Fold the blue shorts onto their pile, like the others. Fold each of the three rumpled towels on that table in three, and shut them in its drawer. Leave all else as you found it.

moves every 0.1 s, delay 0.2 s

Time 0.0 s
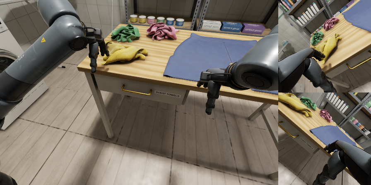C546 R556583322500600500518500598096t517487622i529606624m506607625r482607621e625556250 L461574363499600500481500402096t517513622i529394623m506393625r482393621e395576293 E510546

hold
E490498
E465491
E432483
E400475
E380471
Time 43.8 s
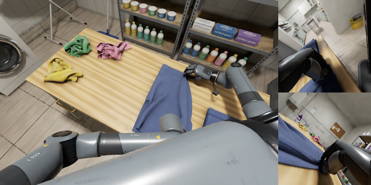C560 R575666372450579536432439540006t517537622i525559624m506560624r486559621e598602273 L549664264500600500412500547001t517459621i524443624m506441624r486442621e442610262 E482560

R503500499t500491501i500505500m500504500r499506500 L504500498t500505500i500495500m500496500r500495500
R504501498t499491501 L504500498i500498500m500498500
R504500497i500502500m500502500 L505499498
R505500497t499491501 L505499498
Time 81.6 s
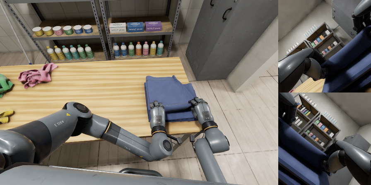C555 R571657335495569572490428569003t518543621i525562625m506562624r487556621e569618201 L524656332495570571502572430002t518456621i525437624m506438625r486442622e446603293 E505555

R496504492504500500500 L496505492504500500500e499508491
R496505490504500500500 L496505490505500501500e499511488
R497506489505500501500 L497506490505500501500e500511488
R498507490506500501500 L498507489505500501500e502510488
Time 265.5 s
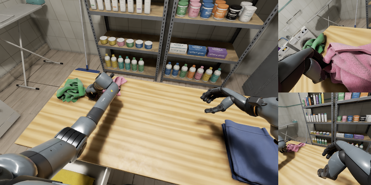C550 R570613325436577509514500599045t516516623i526577625m506578624r485578621e627537224 L432670385500600500594500465012t517466622i525438624m506437624r486439621e443613286 E508550

L500500501t502483494i499509497m500505498
Lt502483493i499510497m500505498r500502500
Lt502482492i499511496m500505498
L500499501t502481492i499512496r500502500
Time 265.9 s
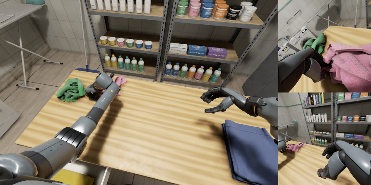C550 R570613325436577509514500599045t516516623i526577625m506578624r485578621e627537224 L432670385500600500594499465002t518460621i525442623m506440623r486441621e443613286 E508550

Li499513495m500504499
L501500501t503482492m500505499r500502500
Lt503482492i499515495r500502500
Lm500505499
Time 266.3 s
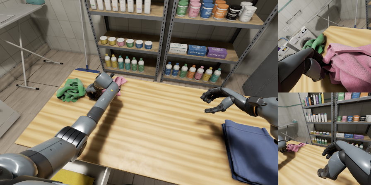C550 R570613325436577509514500599045t516516623i526577625m506578624r485578621e627537224 L433670385500600500594500465000t517457620i525441624m506442622r486443621e443612286 E508550

Lt503481491
Li499516494m500506498r500502500
Lt503480491
hold
Li499517494
Lm500506498r500501500
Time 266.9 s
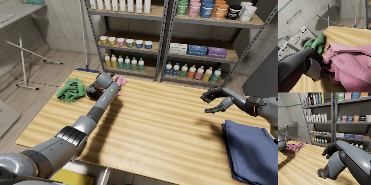C550 R570613325436577509514500599045t516516623i526577625m506578624r485578621e627537224 L433670385500600500594500465000t517457621i525441624m506444623r487446621e443612287 E508550

Lt504480490
Lt504479490i499518493
Lr500501500
hold
L500499500m500506498
R501499500500500501500 L500493499500501500500t504478490
L501486497501503500500m500506497
R502499500500500502500 L502478496501505500500m500506497e490506491
R503497500501500504500 L503470495500507501500i498519492r500501500
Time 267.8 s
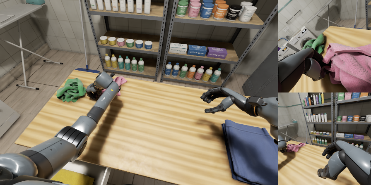C550 R570613325436576509514500599045t516516623i526577625m506578624r485578621e627537224 L433669385500600500593499464000t516457621i525441625m506445623r487448621e443612286 E508550

R504497501501500505500 L504463494500509501500m500507497
R504497501501500505500 L506460493501511501500
R504496502501500505500 L508459492502513502500
R505497501501501505500 L510459491502514503500
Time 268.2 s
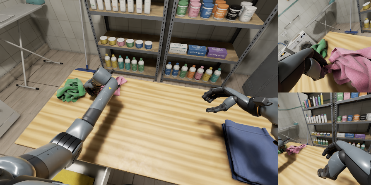C550 R571612326432573509513501599045t516516623i526577625m506578624r485578621e627537222 L434656383500600501589501455000t516457621i525441625m506445624r487448621e439615281 E508550

R505497501501501505500 L512459491502514503500
R504497501500500505500 L513459492502514503500
R504496502501500505500 L514459492502514503500
R505497502501500505500 L515460492502514503500e491499500
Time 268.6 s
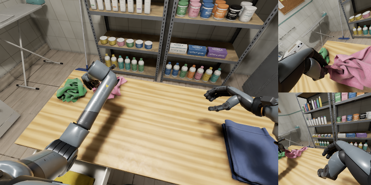C550 R573610326427567510514500599045t516516623i526577625m506578624r485578621e627539221 L438638379496600505578506438000t516457621i525441625m506445624r487449621e435617277 E508550

R505498501501500505500 L516460492502515503500e491498502
R504496501501500505500 L516460492503514502500e494497503
R504497500500500504500 L516461493503513502500
R503497501500500504500 L516461493504511502500
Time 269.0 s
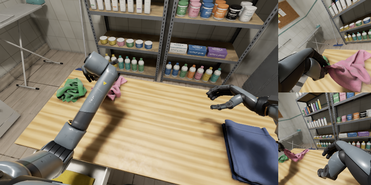C550 R574609327422562511514500599045t516516623i526577625m506578624r485578621e627540221 L444623376493599509564511424000t516457621i525441625m506445624r487449621e432617276 E508550

R503497501501500504500 L518461493505510502500
R504498501501500504500 L519462493505510502500
R504498501501500504500 L519462494505510502500
R503497501500500504500 L519462493505510501500
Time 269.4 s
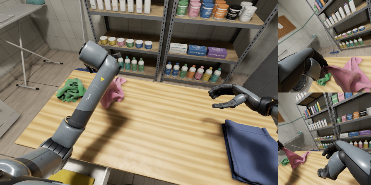C550 R576607327418556511514500599045t516516623i526577625m506578624r485578621e627541220 L452603372492598517547519414000t516456621i525441625m506445624r487449621e432615279 E508550

R503497501500500505500 L521462493506509501500e502491515
R504497501501500504500 L521463493506509502500
R503498500501500504500 L521463494505510502500
R503498500500500504500 L522463493505510501500
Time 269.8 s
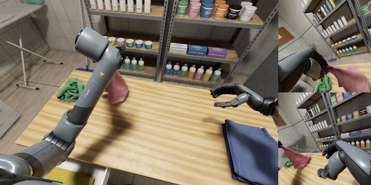C550 R577606328415551512514500599045t516516623i526577625m506578624r485578621e627542220 L460587369493596527533527410000t515456621i525442625m506445624r487449621e433612284 E508550

R503498501500500504500 L523463493505510501500
R504498501501500504500 L523463493506510502500
R503497501501500505500 L523464493506509502500
R503497501501500504500 L523465493505509501500
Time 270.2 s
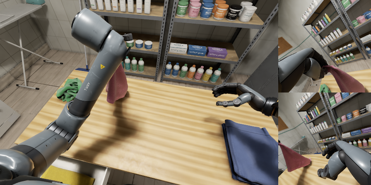C550 R579605328412545512514500599045t516516623i526577625m506578624r485578621e628544220 L470570367495593535519536408000t515456621i525442625m506445624r487449621e436607292 E508550

R503497501500500504500 L523465492506508500500
R503498501500500504500 L523465492507506500500
R503498501501500504500 L524466492507506500500
R504498501501500504500 L525466492506506500500e512480516
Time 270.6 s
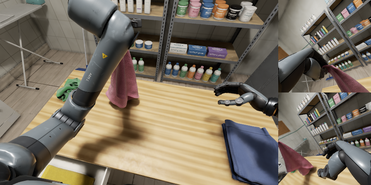C550 R580603329409539512514500599045t516516623i526577625m506578624r485578621e628546220 L480555363498590544506544410000t516456621i525441625m506445624r487449621e442600300 E508550

R503497500500500504500 L525467491506505499500
R503497500500500504500 L525467491507505499500
R503498501501500504500 L526467491507506499500
R503498501501500504500 L526467491507506500500
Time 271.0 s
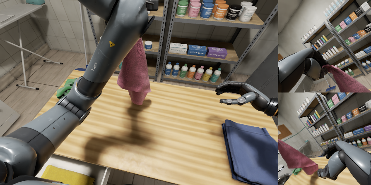C550 R581602329407534513514500599045t516516623i526577625m506578624r485578621e628548220 L490542361501586552499552414000t515456621i525442625m506445624r487449621e448591307 E508550

R502498501500500503500 L524471492506505500500
R502498500500500503500 L520475493506504499500
R501498500 L515482495504503499500
R501499500501501501500 L510487496503502500500
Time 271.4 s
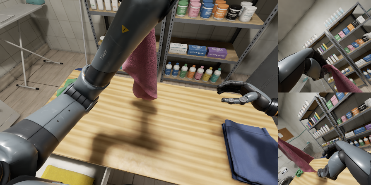C550 R583601329405529513514500599045t516516623i526577625m506578624r485578621e628550220 L501527357506580560493560420000t515456621i525442625m506445624r487449621e455582311 E508550

L505493498502502500500t505478490
R500500500500500501500
hold
hold
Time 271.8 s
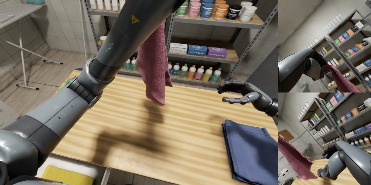C550 R583601330404526514514500599045t516516623i526577625m506578624r485578621e628551220 L508520355509576564489564424000t515456621i525442625m506445624r487449621e458578313 E508550

Lt505478489
hold
E498498
E486485
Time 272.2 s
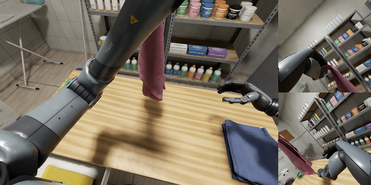C550 R583601330404525514514500599045t516516623i526577625m506578624r485578621e628551220 L508520355509576564489565424000t515456621i525441625m506444624r487449621e458579312 E508550

E471470
E465465
hold
hold
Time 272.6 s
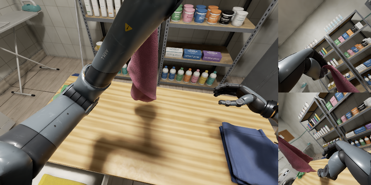C549 R580601332404525511511500599045t516516623i526577625m506578624r485578621e628552224 L504521355507576564491565424000t515456621i525441625m506444624r487449621e456579311 E506548

hold
hold
hold
hold
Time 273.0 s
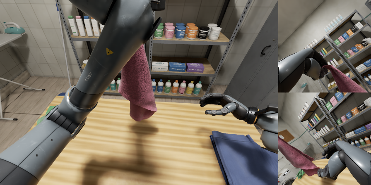C543 R569603339403525501501500600045t516516623i526577625m506578624r485578621e628554236 L491523353501576565500565424000t515456621i525441625m506444624r487449621e447582305 E500542

hold
hold
hold
hold
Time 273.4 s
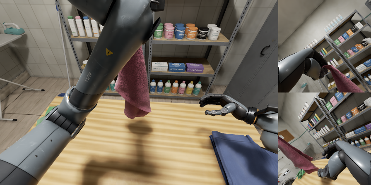C542 R569603339403525500500500600045t516516623i526577625m506578624r485578621e628554236 L490523353501576565500565424000t515456621i525441625m506444624r487449621e447582305 E500542

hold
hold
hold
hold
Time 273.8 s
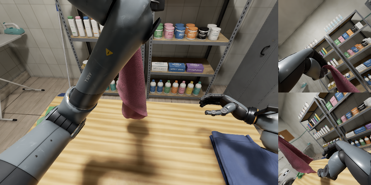C542 R569603339403525500500500600045t516516623i526577625m506578624r485578621e628554236 L490523353501576565500565424000t515456621i525441625m506444624r487449621e447582305 E500542

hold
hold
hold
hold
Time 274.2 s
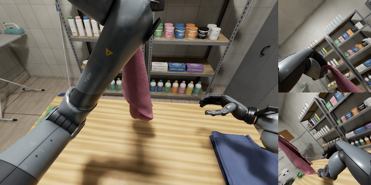C542 R569603339403525500500500600045t516516623i526577625m506578624r485578621e628554236 L490523353501576565500565424000t515456621i525441625m506444624r487449621e447582305 E500542

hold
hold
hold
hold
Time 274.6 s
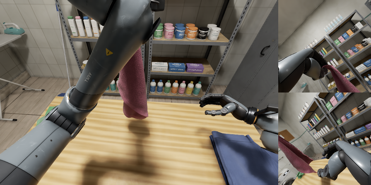C542 R569603339403525500500500600045t516516623i526577625m506578624r485578621e628554236 L490523353501576565500565424000t515456621i525441625m506444624r487449621e447582305 E500542

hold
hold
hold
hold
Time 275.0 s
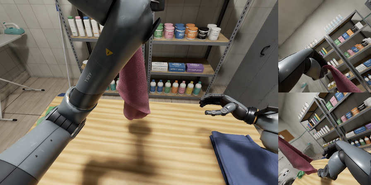C542 R569603339403525500500500600045t516516623i526577625m506578624r485578621e628554236 L490523353501576565500565424000t515456621i525441625m506444624r487449621e447582305 E500542

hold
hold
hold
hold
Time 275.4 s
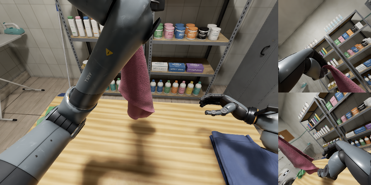C542 R569603339403525500500500600045t516516623i526577625m506578624r485578621e628554236 L490523353501576565500565424000t515456621i525441625m506444624r487449621e447582305 E500542

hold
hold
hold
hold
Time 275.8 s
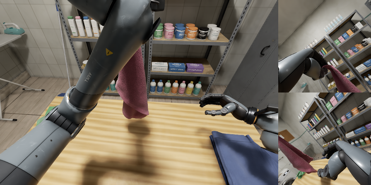C542 R569603339403525500500500600045t516516623i526577625m506578624r485578621e628554236 L490523353501576565500565424000t515456621i525441625m506444624r487449621e447582305 E500542

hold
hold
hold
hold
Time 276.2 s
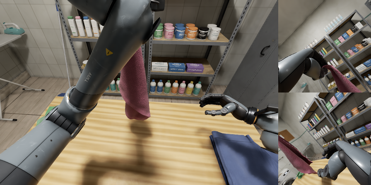C542 R569603339403525500500500600045t516516623i526577625m506578624r485578621e628554236 L490523353501576565500565424000t515456621i525441625m506444624r487449621e447582305 E500542

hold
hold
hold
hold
